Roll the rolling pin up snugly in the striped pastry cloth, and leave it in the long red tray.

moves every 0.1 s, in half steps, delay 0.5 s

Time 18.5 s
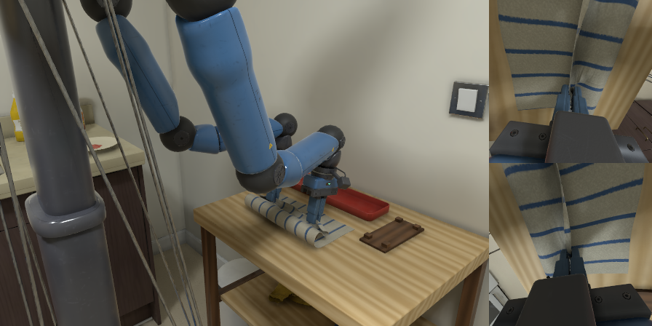C521 R542633487483598488579521557014e504571431 L516633523483598488421479443015e452572502

R489462493509500487531 L487462491509500487531
R474480482511500485500 L474480480511500487500
R462498473509500487500 L464498473511500487500
R461506471509500489500 L464506473509500487500
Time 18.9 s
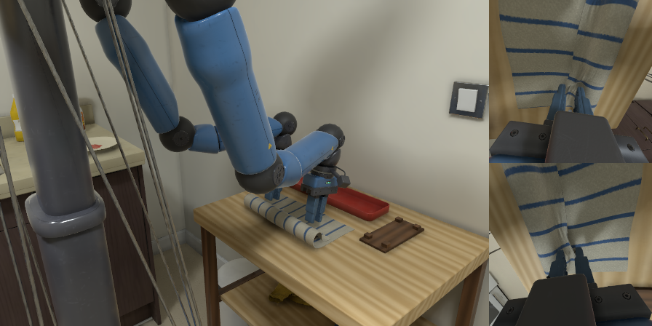C521 R543632488484598489579519558018e504571430 L517631523484598488421480443018e451572502

R470506478507500489500 L470506478507500489500
R485504489 L483504487
R498502498
L502502502
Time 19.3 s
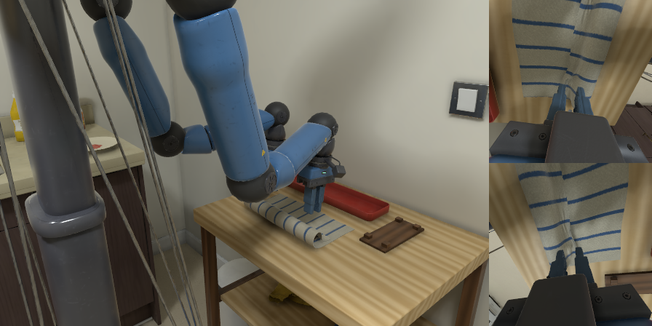C521 R540625486493600495581509558018e498574424 L514625521493600495419491442018e443575498

hold
hold
hold
R496500498
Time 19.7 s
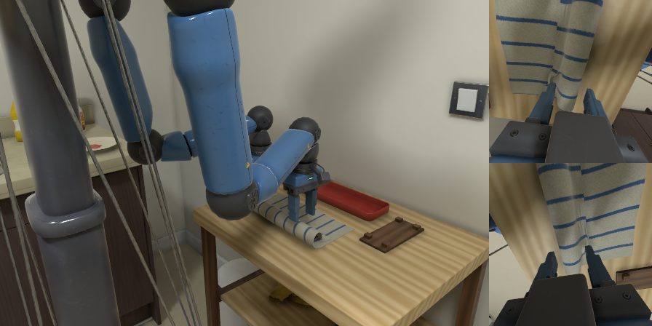C521 R534626481500600500581500559049e491577415 L508625517500600501419501441049e432578493

R496500498
hold
hold
R502514498 L502516500
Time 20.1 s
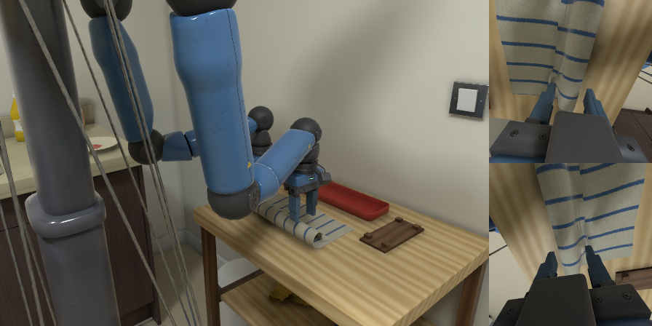C521 R534626482500600499581500559049e491577415 L508626517500600500419500441049e432578493

R502530498 L502534500
R502540500 L502542500
R500544500 L502544500
R500542500 L500542500
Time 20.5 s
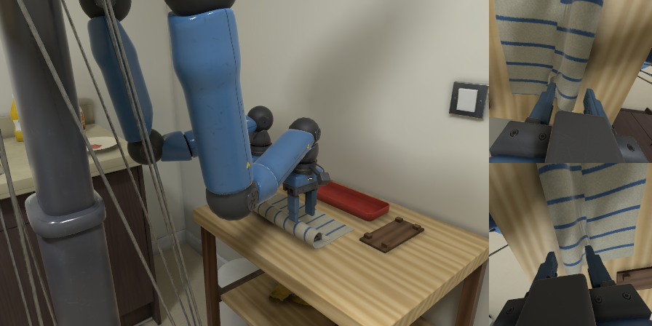C521 R534626481500600500581500559049e491577415 L508626517500600500419500441049e432578493

R502536502 L500536500498500500500
R506518503495500508500 L504518504493500509500
R509500507488500519500 L511500507487500517500
R513492509484500521500 L513492509486500521500
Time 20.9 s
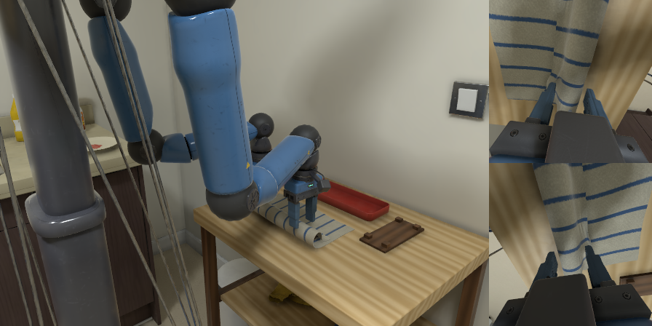C521 R534633481500600499581501559049e491577415 L508633517500600500419500441049e432578493

R513490509486500519500 L513490509486500521500
R517484513 L517482513
R523476516502500498500 L524474518502500498500
R530470522509500489500 L530472522509500487500
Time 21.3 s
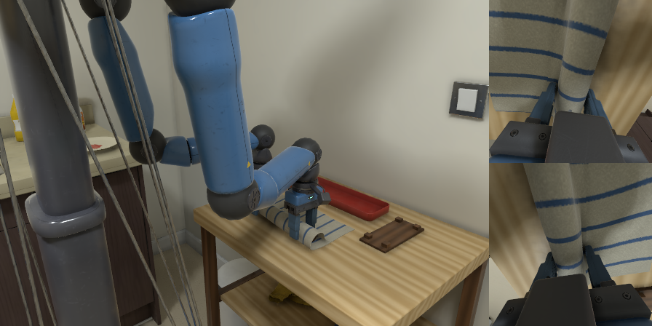C521 R535639482495600496581506558049e494576419 L509639517495600496419494442049e438576496

R536470527513500483500 L536472525513500483500
R543478532512500481500 L543478530513500483500
R547486534513500483500 L547486534513500483500
R547494534507500489500 L547494534509500489500
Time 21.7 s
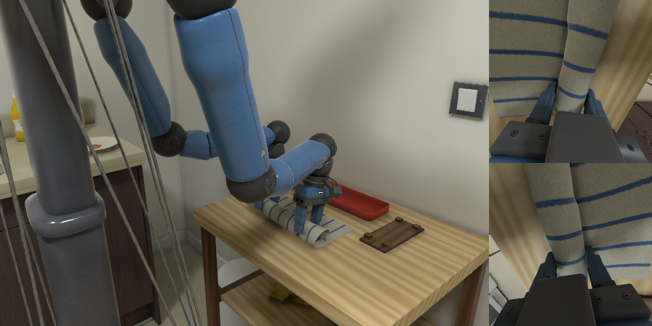C521 R539636484484598489580519557049e501573427 L513636520484598489421481442049e447574500

R543500530 L543500530
R536504525 L534504527500500498500
R530506520 L528506522
R521512516 L521512516
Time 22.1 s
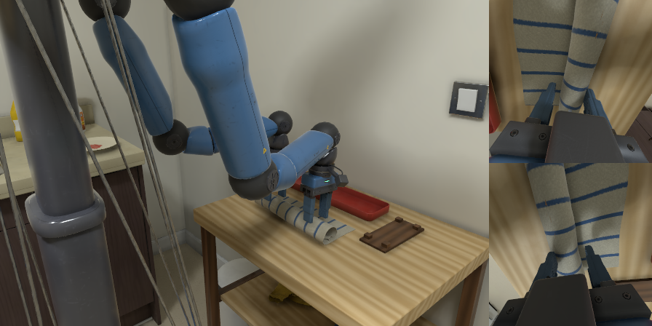C521 R547631491497600498581504558049e502573428 L521631526497600498419496441049e449573500

R517514513 L517514515
R511500509 L511500509
R504484504502500500508 L504484504500500500508
R489472493502500498500 L489474493
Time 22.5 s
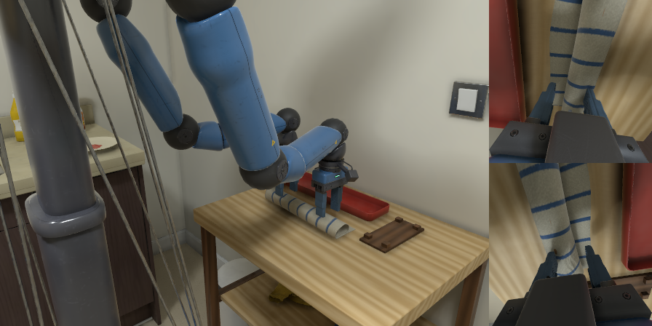C521 R555630496499600499581501558050e507569433 L529630532500600500419500441049e455570503

R470472478 L470472478
R447482462 L446482460
R431494450 L431494450
R429500446 L427502448
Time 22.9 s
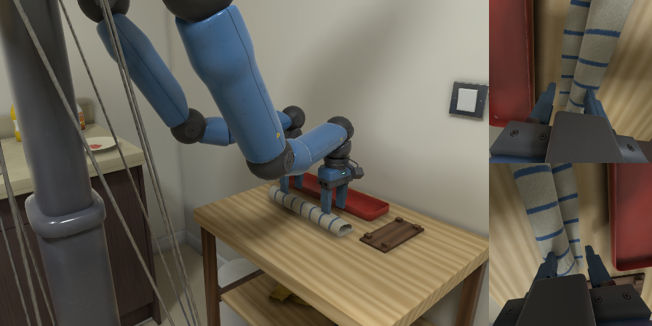C521 R559630499499600499581501558049e510567437 L533630535500600500419500441049e459568506

R434502451 L434502451
R444504461 L446502460
R459504471 L459504471
R479502486 L479502484
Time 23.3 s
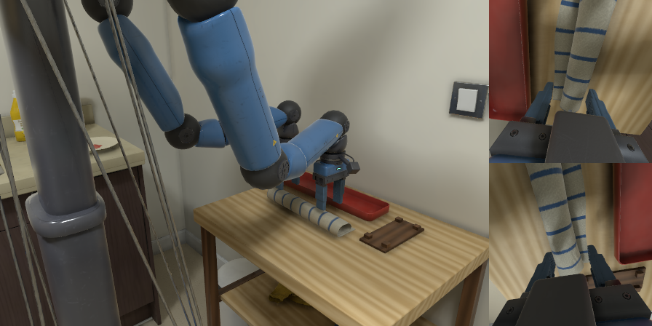C521 R551625494500600500581500559057e502573428 L525625529500600500419500441057e448573500

hold
R500500500
hold
hold
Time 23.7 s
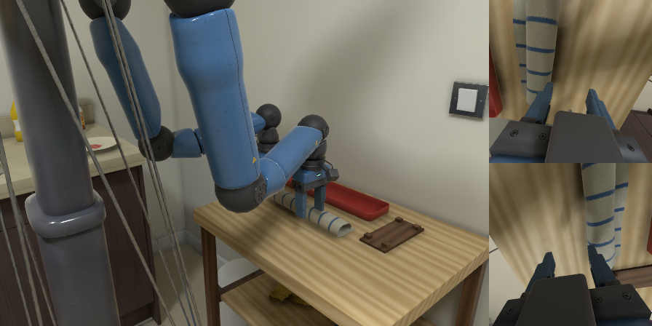C521 R537625484500600500581499558057e492577417 L512625519501600500419501441057e435577495

hold
hold
R502500500
hold
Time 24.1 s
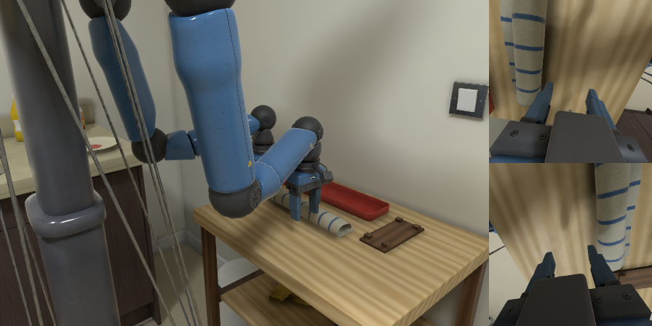C521 R536626483500600500581500558057e492577416 L510625518500600500419500441057e435577494

L500500500
hold
hold
R504514506 L504514504
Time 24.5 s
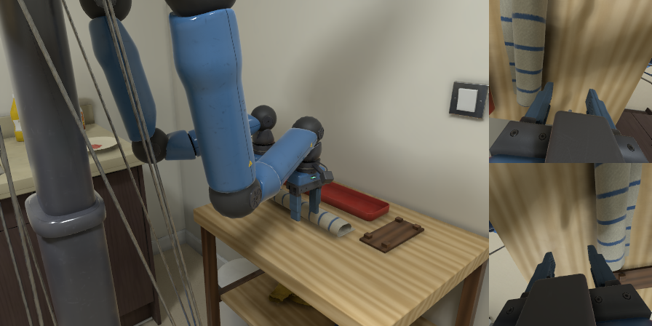C521 R536626482500600500581500558057e492577416 L510625518500600500419500441057e435577494

R511528509 L511528509
R515534511 L515534511
R515532511 L517532511
R515522511 L515522511
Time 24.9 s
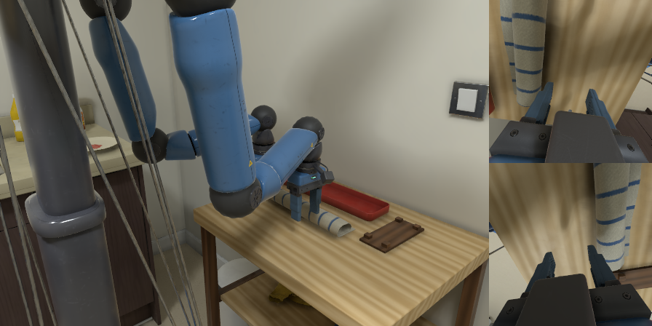C521 R536626483500600500581500558057e492577416 L510626518500600500419500441057e435577494

R515510511 L515510511
R519494514 L519494514
R526484520 L526484518
R532482523 L532482523
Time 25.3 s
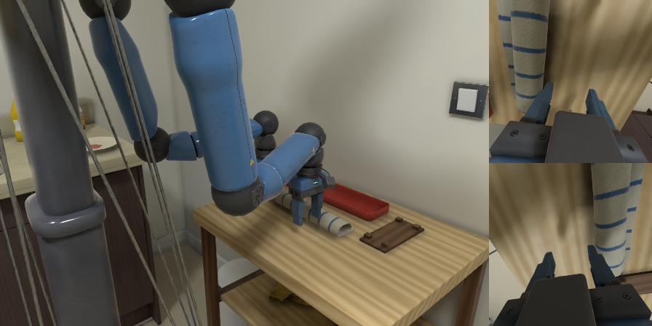C521 R539632484500600500581500558057e494576419 L513632520500600500419500441057e437577495

R536486525 L536486527
R538490527 L539492529
R539496529 L539496529502500500500
R539504529505500494500 L539504529505500494500
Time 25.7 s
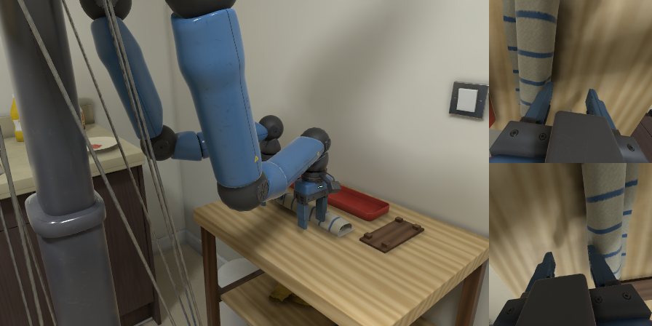C521 R542633487500600500581500559057e496575421 L516633522500600500419500441057e440576497

R541508529511500485500 L539510529511500485500
R538516527516500479500 L536516527516500479500
R536522525518500474500 L536524527518500474500
R534528523520500472500 L532530525520500472500
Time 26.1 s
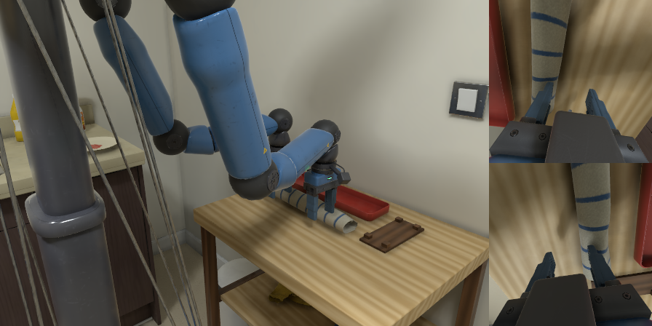C521 R551630493500600500581500559057e504571430 L525630529500600500419500441057e451572501

R532530523518500474480 L528532522518500474480
R522518518511500483500 L521522514511500485500
R513508511 L513510509
hold
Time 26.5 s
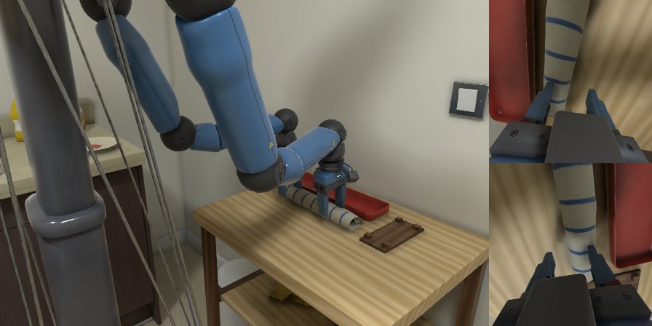C521 R559631499510599508580487558058e504571431 L533631535511599508420514442057e452572502

L502500502
hold
hold
hold
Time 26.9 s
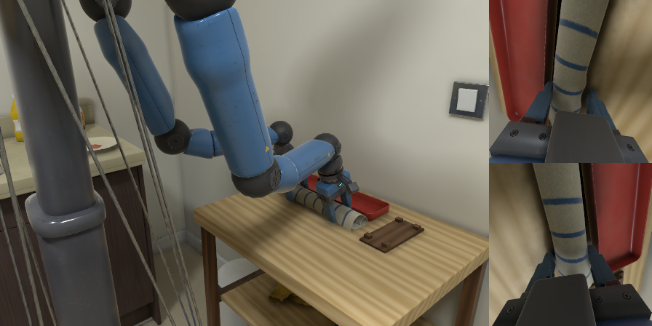C521 R566637504527594519576466555057e503572429 L540637540527594520424534445057e449573501

hold
R500482500 L500482500
R500462502 L500464500
R507448507 L505450508
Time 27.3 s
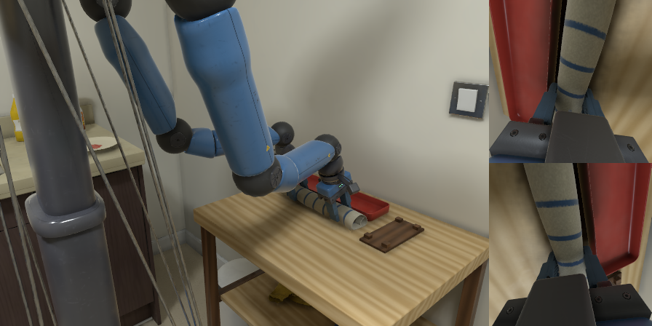C521 R566637504528594519576466555043e503572429 L540637540528594520424534445043e450573501

R514446519500498500500 L512446519500498500500
R530462542 L527462540
R543482563498496502500 L541482559498498502500
R550496570 L548496568498496504500
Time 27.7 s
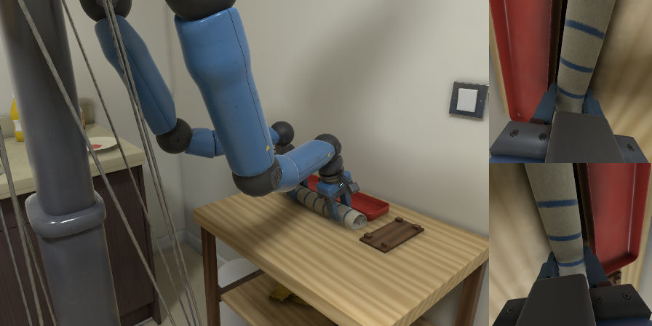C521 R566634505527594519576466555043e503572429 L540634540528594520424534445043e449573501

R550500568500498502500 L548500566
R539500553500498502500 L536500551500498500500
R525498538500496502500 L523498536498498500500
R511496517500498500500 L509496517
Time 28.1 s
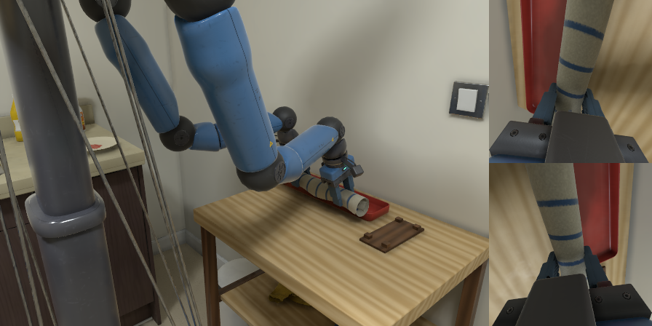C521 R570625509527594520576466556043e506570434 L543625544528594520424534444043e453571503

hold
R498498498
hold
hold
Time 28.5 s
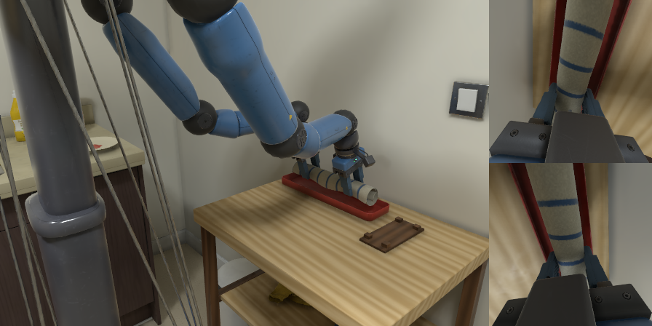C521 R580626524525595519576469558043e518557449 L553626559525595519425532442043e466562512

hold
hold
hold
R498510498 L500510498
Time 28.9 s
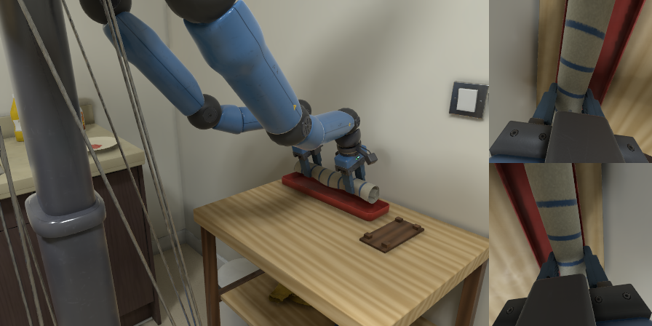C521 R582625526525595519575469558043e520554452 L555625561525595519425531442043e469560514

R500524498 L500524500
R500532500 L500530500
R500532502 L500532502
R500530502 L500530502
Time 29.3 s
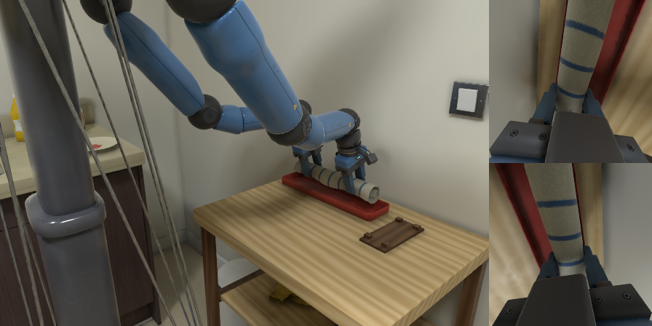C521 R582625526525595519575469558043e520554452 L555626561525595519425531442043e469560514

R500526500 L500526500
R500512498 L500514498
R500502498 L500502498
hold
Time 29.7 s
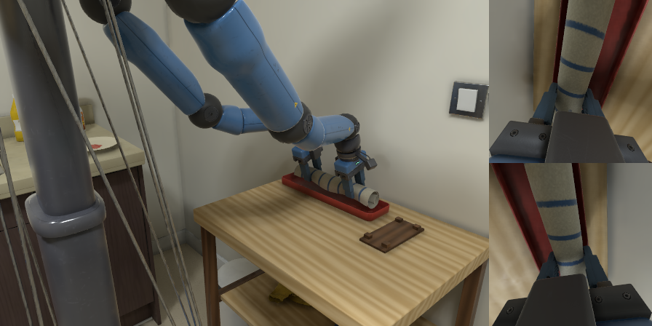C521 R582630526525595519575469558043e521552454 L555630561525595519425531442043e470559515

hold
hold
R500500500500500500510 L500500500500500500510
hold
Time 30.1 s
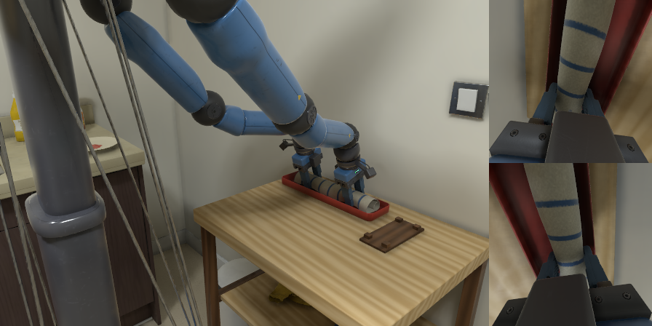C521 R582636526525595519575469558043e523549456 L555636561525595519425531442043e471558515

hold
hold
hold
hold
R498496500 L498496500
